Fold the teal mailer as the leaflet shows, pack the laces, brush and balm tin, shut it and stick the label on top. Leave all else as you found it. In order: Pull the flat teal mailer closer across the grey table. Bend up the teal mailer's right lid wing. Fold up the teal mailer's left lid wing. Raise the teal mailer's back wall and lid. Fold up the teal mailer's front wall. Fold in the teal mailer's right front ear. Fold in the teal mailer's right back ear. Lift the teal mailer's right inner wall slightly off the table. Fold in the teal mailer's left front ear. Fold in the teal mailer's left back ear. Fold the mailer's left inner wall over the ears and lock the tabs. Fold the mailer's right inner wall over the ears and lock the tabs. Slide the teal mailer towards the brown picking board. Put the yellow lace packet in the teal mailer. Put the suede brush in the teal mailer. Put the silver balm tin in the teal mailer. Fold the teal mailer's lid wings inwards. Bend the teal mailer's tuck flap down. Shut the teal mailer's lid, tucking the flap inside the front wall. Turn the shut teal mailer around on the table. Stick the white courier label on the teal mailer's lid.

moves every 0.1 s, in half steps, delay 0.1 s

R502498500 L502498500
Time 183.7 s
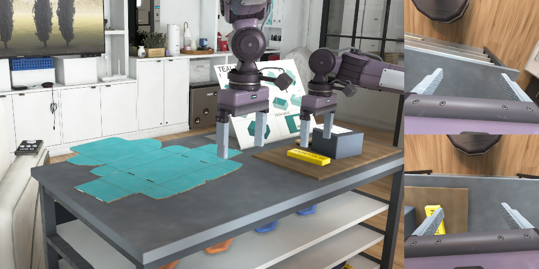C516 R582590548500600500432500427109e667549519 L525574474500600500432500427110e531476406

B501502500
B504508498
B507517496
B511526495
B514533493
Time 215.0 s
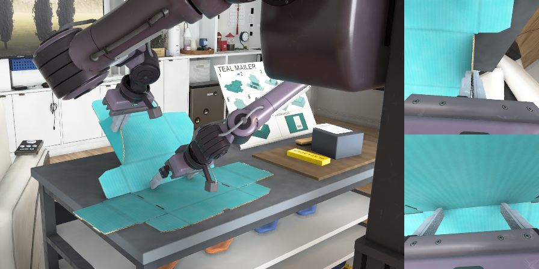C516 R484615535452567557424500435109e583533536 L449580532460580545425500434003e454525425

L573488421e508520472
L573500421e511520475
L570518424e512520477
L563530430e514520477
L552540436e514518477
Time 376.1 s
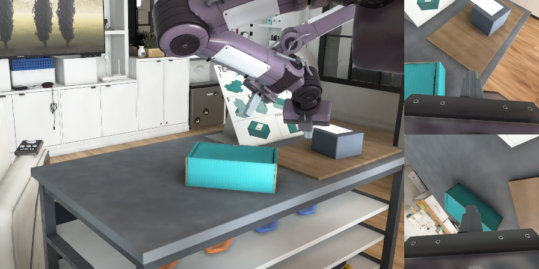C516 R541583596454574451577561520000e635491596 L578583543524572565595496469000e497510458

B500449499
B500455499
B499463500
B499472500
B500482500
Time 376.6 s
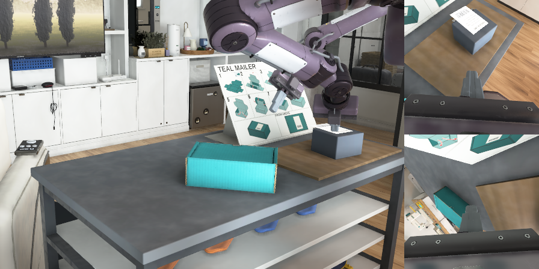C516 R563583614454574451577561520000e656491613 L599583561524572565595497469000e518510475

hold
hold
hold
hold
hold
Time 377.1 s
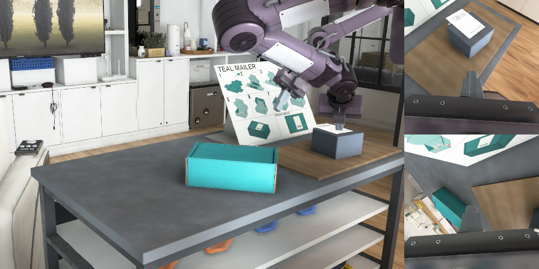C516 R565583616454574451577561520000e659491616 L602583563524572565595496469000e521510477

hold
hold
hold
hold
R537496509499500513530 L459496482502504500500
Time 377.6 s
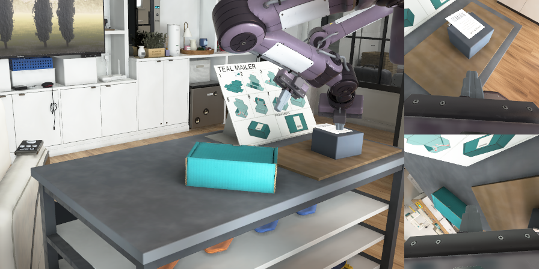C516 R566583616454574451577561520000e660491616 L602583563524572565595497469000e521510478

R574496523497502523500 L419494466502510500500
R592496528496502527500 L408494460502512500500
R591494526494502530500 L410494462502512500500
R590494528494502530500 L406494462502510502500
R586494529496502527500 L404496463502510502500
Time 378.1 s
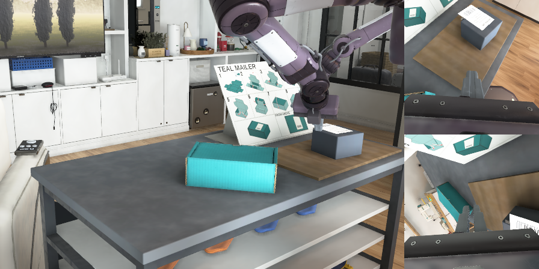C516 R584583622440562450564575517014e681494618 L583582556530571564592497461000e520500457

R586494529496502527500 L402496463502510500500
R588496529496500527500 L404494463502512500500
R588496529496500527500 L408494462502512500500
R586494529494502530500 L408494462502510500500
R585496527494502530500 L406494462502510500500
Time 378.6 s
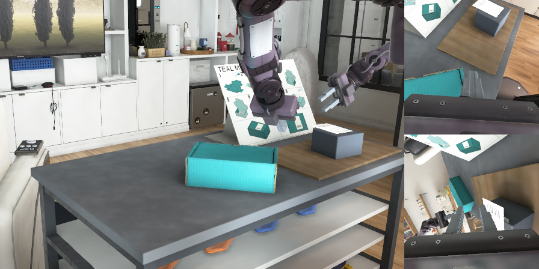C516 R605582630426544449544589514029e701499614 L559581547535570562588498452000e525492438

R579504524494502530500 L406494462502512500500
R547526511494502530500 L406496462502512500500
R514548497496502529500 L406496462502512500500
R498536492496502519500 L404496463502510500500
R499512494 L406494462502510500500e486496521
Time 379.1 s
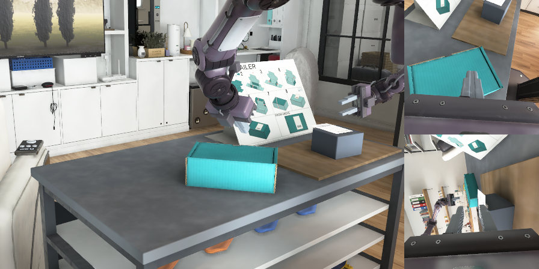C516 R623587636416517449514599508029e705515608 L530579535543568559582499442000e527490434

L408494460502512500500e481494535
L415492463502510502500
L448496478502506502500
L486498493500502500500
hold
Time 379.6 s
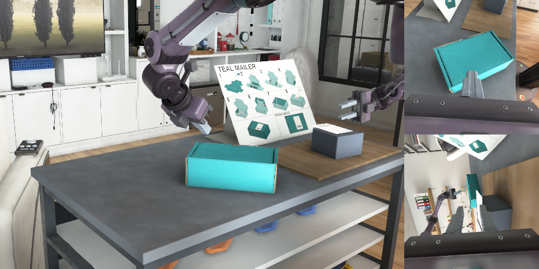C516 R623588635415514449512599507029e704518607 L507578526548567557577500436000e524489440

hold
L502500500
hold
R500500498
R500500500
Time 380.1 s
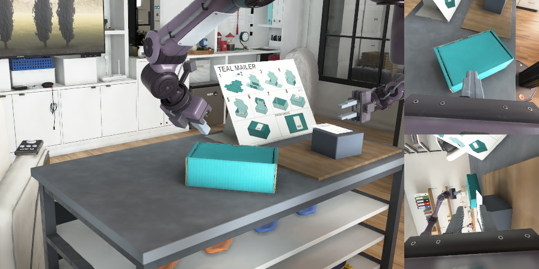C516 R623588635415514449512599507029e704518607 L507578526548567557576500436000e524489440

hold
hold
hold
R473528479
R445552462
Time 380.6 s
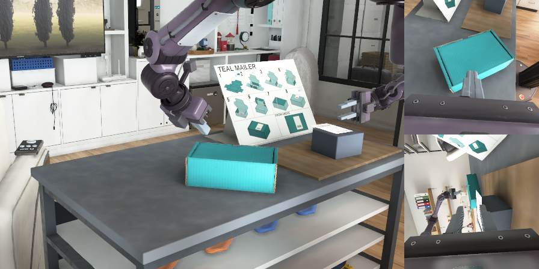C516 R623589635415514449512599507029e703519607 L507578526548567557576500436000e524489440

R441538461
R451512469502500500500
R462500473
R473498479
R487496488
